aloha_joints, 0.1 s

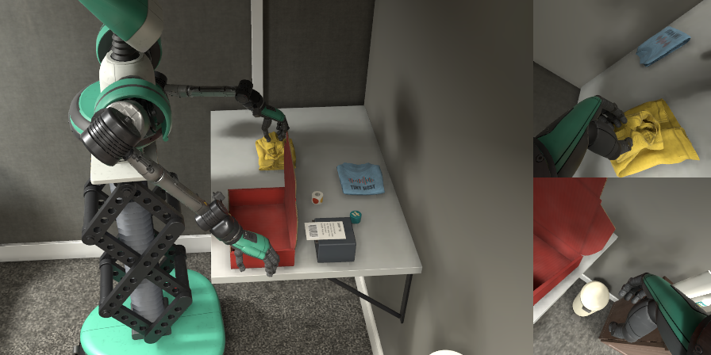R joints 22 123 -70 130 7 -11 98, 286 -458 159, 0 0 -100, 100 -10 0, 50, tips 15 14 125, 21 79 125, 4 79 125, -13 80 121, -28 82 109. L joints 8 35 -20 107 16 -67 33, 479 241 72, 0 0 -100, -100 -7 0, 27, tips 15 -26 124, 21 -68 126, 4 -68 126, -13 -68 122, -28 -70 109. Torso joints 343. Base. Camera 87 -1654 1381, 15 78 -61, 98 -19 0
[0.136, 0.606, -0.348, 1.874, 0.274, -1.166, 0.578, 0.28, 0.015, -0.026, 0.124, 0.021, -0.068, 0.126, 0.004, -0.068, 0.126, -0.013, -0.068, 0.122, -0.028, -0.070, 0.109, 0.392, 2.150, -1.215, 2.265, 0.130, -0.199, 1.713, 0.52, 0.015, 0.014, 0.125, 0.021, 0.079, 0.125, 0.004, 0.079, 0.125, -0.013, 0.080, 0.121, -0.028, 0.082, 0.109, 0.343, 0.000, 0.000, 0.000]

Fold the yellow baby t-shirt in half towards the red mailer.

[0.130, 0.600, -0.353, 1.852, 0.265, -1.140, 0.577, 0.28, 0.015, -0.026, 0.125, 0.021, -0.068, 0.126, 0.004, -0.068, 0.126, -0.013, -0.068, 0.122, -0.028, -0.070, 0.109, 0.393, 2.150, -1.215, 2.266, 0.130, -0.199, 1.713, 0.52, 0.015, 0.014, 0.125, 0.021, 0.079, 0.125, 0.005, 0.079, 0.125, -0.013, 0.080, 0.121, -0.028, 0.082, 0.110, 0.343, 0.000, 0.000, 0.000]
